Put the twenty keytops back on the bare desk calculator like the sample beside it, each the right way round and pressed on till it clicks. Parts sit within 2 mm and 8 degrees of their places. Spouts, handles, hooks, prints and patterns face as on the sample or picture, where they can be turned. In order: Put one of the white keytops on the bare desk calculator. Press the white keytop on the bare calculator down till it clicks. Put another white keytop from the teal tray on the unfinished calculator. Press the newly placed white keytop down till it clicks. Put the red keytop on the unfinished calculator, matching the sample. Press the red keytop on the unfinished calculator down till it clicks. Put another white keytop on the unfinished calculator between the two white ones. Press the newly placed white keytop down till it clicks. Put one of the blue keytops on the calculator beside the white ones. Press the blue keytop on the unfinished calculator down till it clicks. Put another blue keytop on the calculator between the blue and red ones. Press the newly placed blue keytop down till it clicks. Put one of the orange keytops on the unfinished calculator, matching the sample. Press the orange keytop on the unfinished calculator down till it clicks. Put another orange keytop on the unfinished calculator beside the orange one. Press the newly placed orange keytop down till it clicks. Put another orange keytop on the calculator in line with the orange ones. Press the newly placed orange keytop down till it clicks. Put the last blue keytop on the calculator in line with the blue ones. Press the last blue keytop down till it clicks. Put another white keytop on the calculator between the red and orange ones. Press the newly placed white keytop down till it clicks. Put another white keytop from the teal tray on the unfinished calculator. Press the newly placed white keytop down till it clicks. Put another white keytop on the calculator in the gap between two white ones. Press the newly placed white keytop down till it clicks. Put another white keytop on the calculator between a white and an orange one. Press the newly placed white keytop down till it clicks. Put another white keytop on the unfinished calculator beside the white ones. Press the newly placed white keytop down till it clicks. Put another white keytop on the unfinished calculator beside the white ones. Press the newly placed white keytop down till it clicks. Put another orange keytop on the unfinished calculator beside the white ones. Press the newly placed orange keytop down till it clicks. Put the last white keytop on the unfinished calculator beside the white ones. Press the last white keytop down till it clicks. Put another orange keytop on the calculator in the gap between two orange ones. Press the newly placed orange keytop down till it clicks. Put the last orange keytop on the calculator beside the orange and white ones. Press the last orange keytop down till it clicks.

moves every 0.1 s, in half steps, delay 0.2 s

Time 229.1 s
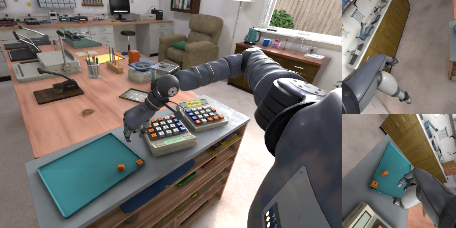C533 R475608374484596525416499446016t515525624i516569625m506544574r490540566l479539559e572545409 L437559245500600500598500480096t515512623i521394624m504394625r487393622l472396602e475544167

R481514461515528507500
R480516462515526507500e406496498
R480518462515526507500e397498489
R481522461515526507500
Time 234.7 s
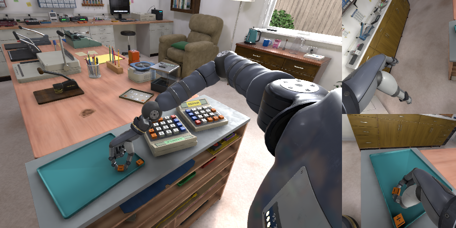C533 R465628360501590457400500497008t515530624i516561625m506545563r490543556l478542551e554548409 L437559245500600500598500480096t515512623i521394624m504394625r487393622l472396602e475544167

R499502502t500498500i500503500
R500496500t500496500i500503500
R500486500i500503500
R501476498502498501500t500499500m500500502r500499502l500499501
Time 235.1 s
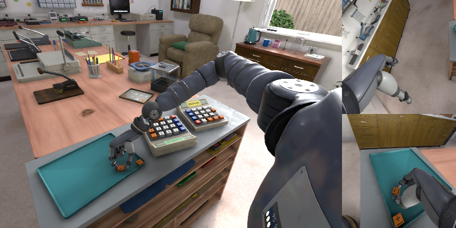C533 R465628360501590457400500497012t515528624i516564626m506545563r490543556l478542551e554548409 L437559245500600500598500480096t515512623i521394624m504394625r487393622l472396602e475544167

R501470496511498499500i500502500m500499506r500498504l501498503
R502470494523500501500i499501500r500497505l501498506
R500474492531500501500i499501500r500499506l500500504e493480502
R499480489535500500500m500500502l500500502e484486497
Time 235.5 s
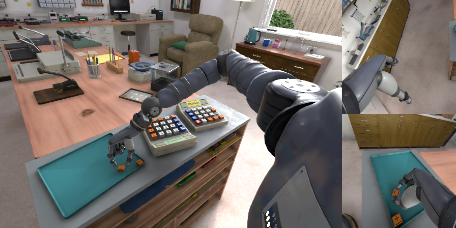C533 R465622360501594467400500497014t515527624i515567626m506544568r490540560l479539555e556547409 L437559245500600500598500480096t515512623i521394624m504394625r487393622l472396602e475544167

R499482491537500501500m500500502r500500504l500500502e478492497
R499486491535500502500m500500502r500500502
R500490494531500501500m500500502r500500502
R499496496523500501500m500500502l500500502
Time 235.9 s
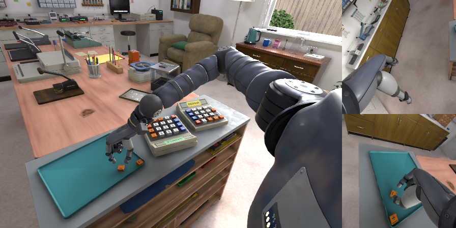C533 R465618359500600493400500497014t515527624i515567626m507544570r490540565l478540558e552544409 L437559245500600500598500480096t515512623i521394624m504394625r487393622l472396602e475544167

Rm500500502r500500501
R501500498m500500502l501500501
Rm500500502
Rm500500502
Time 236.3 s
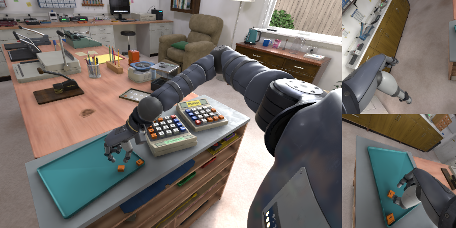C533 R465618359500600500400500497014t515527624i515567626m507543572r490541566l479540559e549544409 L437559245500600500598500480096t515512623i521394624m504394625r487393622l472396602e475544167

R500506500
R501516503
R501528503500498500500
R502536501
R502536501500498500500
